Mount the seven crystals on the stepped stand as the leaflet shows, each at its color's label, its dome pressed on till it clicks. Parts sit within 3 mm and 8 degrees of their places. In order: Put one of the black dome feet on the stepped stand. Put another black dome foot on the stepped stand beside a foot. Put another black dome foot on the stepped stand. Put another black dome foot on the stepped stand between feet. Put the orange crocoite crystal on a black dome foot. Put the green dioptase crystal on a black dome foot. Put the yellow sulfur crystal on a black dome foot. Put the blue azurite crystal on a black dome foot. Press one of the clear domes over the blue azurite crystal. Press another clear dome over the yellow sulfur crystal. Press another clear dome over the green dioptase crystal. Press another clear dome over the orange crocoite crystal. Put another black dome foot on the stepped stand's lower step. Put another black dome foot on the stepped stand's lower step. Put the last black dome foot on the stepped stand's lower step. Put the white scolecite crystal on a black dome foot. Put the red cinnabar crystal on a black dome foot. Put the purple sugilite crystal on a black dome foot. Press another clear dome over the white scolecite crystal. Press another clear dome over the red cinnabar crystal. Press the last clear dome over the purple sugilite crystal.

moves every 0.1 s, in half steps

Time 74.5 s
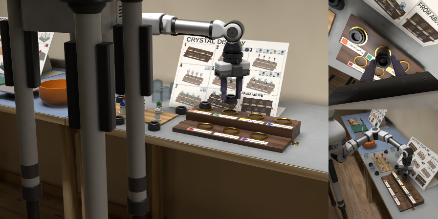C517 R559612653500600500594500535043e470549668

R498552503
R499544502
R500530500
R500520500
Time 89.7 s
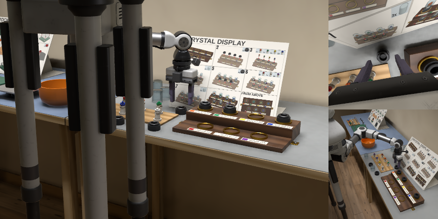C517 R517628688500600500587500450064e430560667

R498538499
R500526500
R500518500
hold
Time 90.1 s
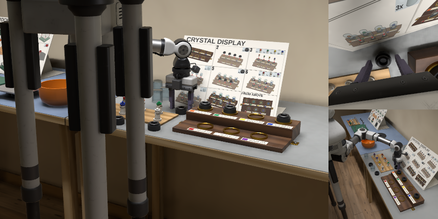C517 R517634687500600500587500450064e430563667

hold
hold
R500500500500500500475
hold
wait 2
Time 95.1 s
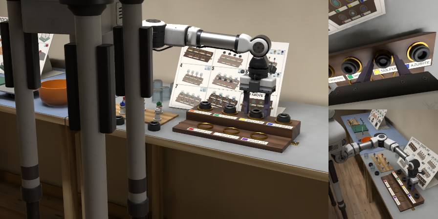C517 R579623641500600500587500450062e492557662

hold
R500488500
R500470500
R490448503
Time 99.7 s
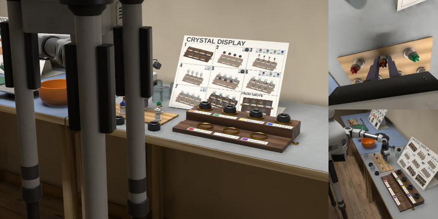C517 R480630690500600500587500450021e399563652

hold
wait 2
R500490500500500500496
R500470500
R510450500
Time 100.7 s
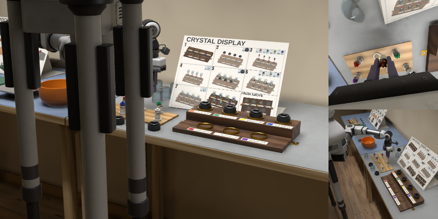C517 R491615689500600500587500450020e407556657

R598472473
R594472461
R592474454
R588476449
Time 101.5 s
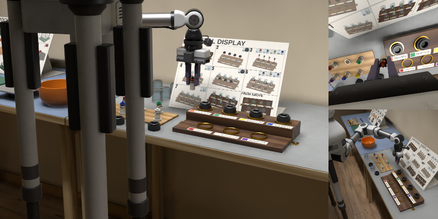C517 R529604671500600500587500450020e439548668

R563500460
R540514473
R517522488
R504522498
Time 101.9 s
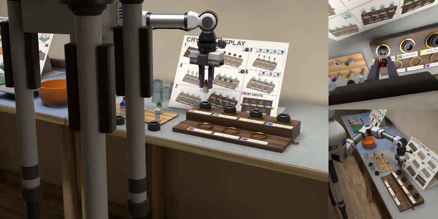C517 R538606664500600500587501450020e448549669

R500516500
R500508500
hold
hold
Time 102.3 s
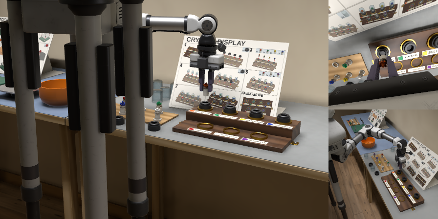C517 R538608664500600500587500450020e448550669

R497516500
R496534499
R496538499
R498532499
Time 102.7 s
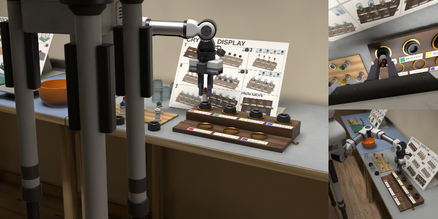C517 R537614664500600500587500450020e448552670

R500526500
R500522500
R500514500
hold
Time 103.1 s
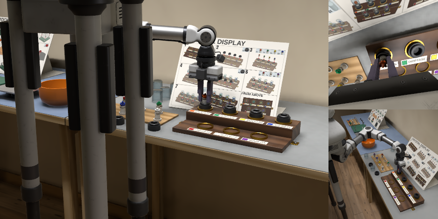C517 R537618664500600500587500450020e448555670

hold
hold
R500500500500500500522
hold
hold
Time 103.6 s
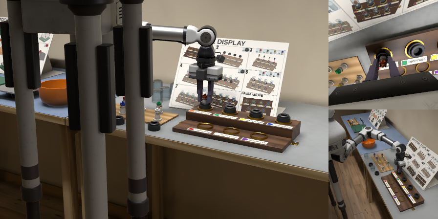C517 R537618664500600500587500450026e448555670

hold
hold
hold
R500488500
R500470500
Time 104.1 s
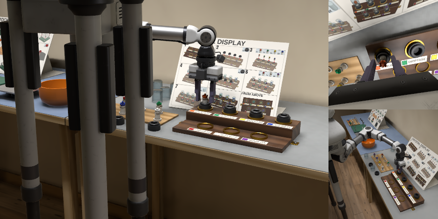C517 R537618664500600500587500450042e448554670

R498446503
R495426504
R484416515
R462420531e466474492
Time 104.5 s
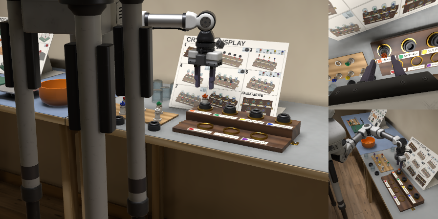C517 R536603666500600500587500450042e446547669

R440452547e444490491
R424498558
R412532557
R404546545
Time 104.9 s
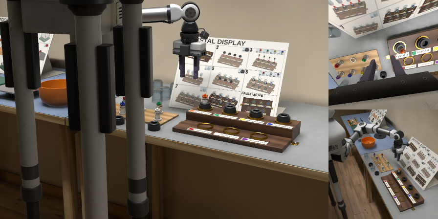C517 R521600677500600500587500450042e432548667

R401548528
R404546515
R417544508
R436546505
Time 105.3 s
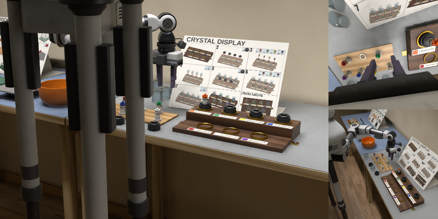C517 R501610681500600500587500450042e413554661

R460542503
R484534501
R497524500
R500514500
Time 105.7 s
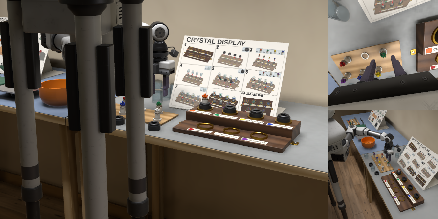C517 R496617681500600500587500450042e409557658

R500506500
hold
hold
R500522500
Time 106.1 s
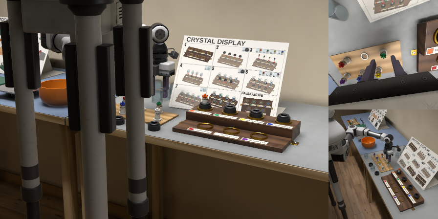C517 R496618681500600500587500450042e409558659

R500542500
R500548500
R500542500
R500532500
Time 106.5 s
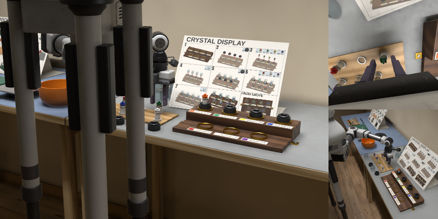C517 R496627681500600500587500450042e409562659

R500520500
hold
hold
hold
R500500500500500500475
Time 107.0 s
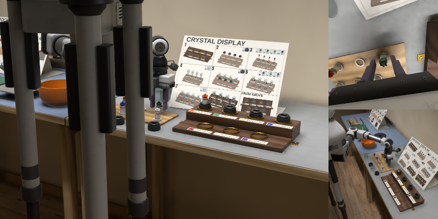C517 R496629681500600500587500450042e409563659

hold
hold
hold
hold
hold
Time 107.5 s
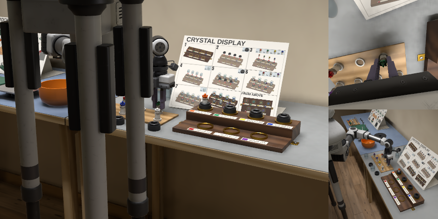C517 R496629681500600500587500450021e409563659

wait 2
R501490498500500500496
R501472498
R514458485
R534454461
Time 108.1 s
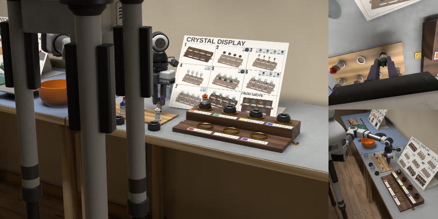C517 R497625680500600500587500450020e410561659

R550460440
R556468432
R562474431
R565474434e564494525
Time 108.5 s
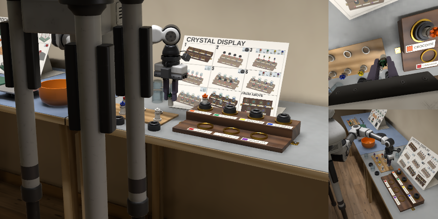C517 R509617667500600501587500450020e419556663

R570474440
R574474448
R581472458
R584472468
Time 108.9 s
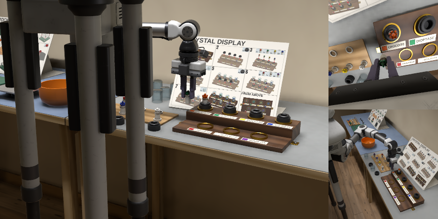C517 R522612656500600500587500450020e435554668

R588472479
R590474490
R592474497
R592476501
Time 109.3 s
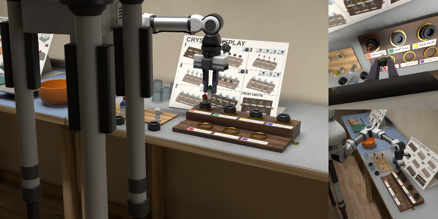C517 R541607653499600500587501450020e455550670

R584486501
R572500501
R549512502
R523520502
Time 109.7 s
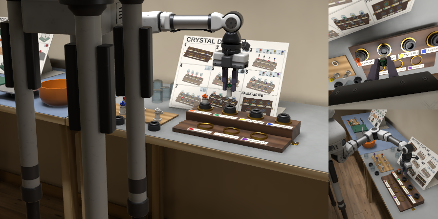C517 R558605653499600500587501450020e470550668

R506522502
R500516500
hold
hold
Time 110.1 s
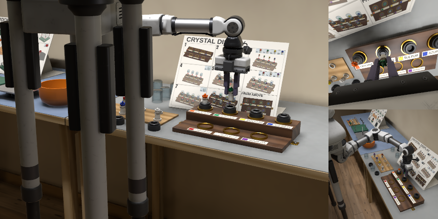C517 R559609653500600500587501450020e470551668

R499500502
hold
R500500500
R498508499
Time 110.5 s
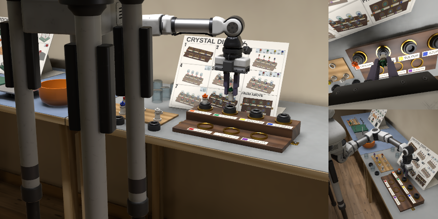C517 R559609653500600500587500450020e470551668

R496524499
R496534499
R497530500498500499500
R500526500
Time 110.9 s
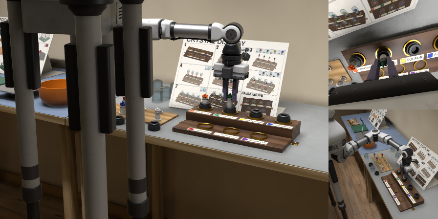C517 R558615653500600500587500450020e469554669

R500524500
R500518500
hold
hold
R500502500500500500521
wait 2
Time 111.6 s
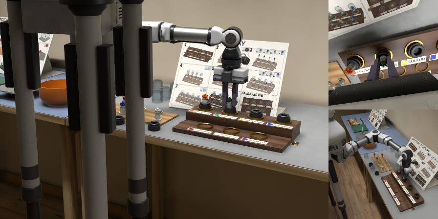C517 R558618653500600500587500450020e469556669

hold
hold
hold
R500496500
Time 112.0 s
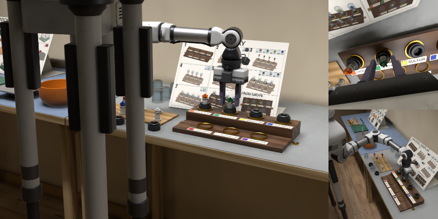C517 R558618653500600500587500450041e469556669

R500480500
R499460502
R493434502
R484418505
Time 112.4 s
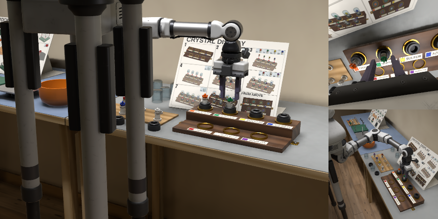C517 R557610653500600500587500450041e468552669

R461418516
R436432525
R416462535
R406492539502500501500
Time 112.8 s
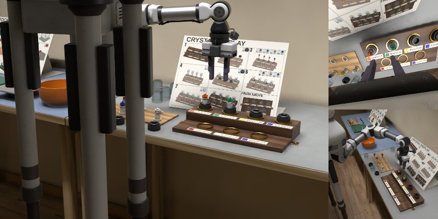C517 R545596658501600500587499450041e456546669

R401514538e401518498
R399522534
R399526532499500502500
R398526526
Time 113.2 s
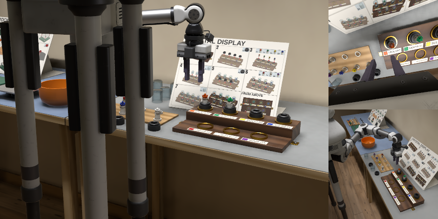C517 R524600665500600500587500450041e435549667

R396528519
R394528515
R394526511
R395526506
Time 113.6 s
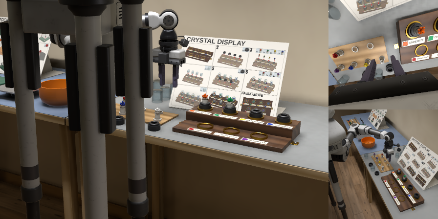C517 R502605669501600500587500450041e413554660

R398526503
R403528502
R422534501
R444538501
